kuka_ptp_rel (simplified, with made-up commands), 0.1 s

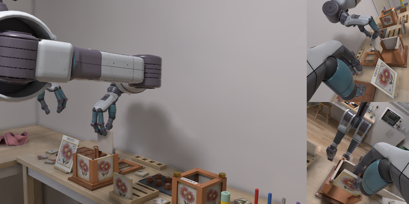R joints 91 -3 -98 67 120 -100 -114, 542 197 210, -3 -7 -100, -100 -9 3, 3, tips 21 46 152, 34 69 154, 7 70 154. L joints 133 111 -129 121 104 -51 -40, 435 474 271, 13 -12 -98, -71 68 -17, 36, tips 22 -30 153, 34 -86 155, 9 -86 154. Torso joints 561. Base. Camera -369 -1225 652, 63 76 -18, 77 -64 2

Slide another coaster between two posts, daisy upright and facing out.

R: PTP_REL {A1 -0.31, A2 0.45, A3 0.21, A4 0.26, A5 0.03, A6 0.40, A7 -0.60}
R: GRIP(0.0)
L: PTP_REL {A1 -0.04, A2 -0.04, A3 -0.11, A4 -0.06, A5 0.00, A6 0.05, A7 -0.03}
L: GRIP(36.4)
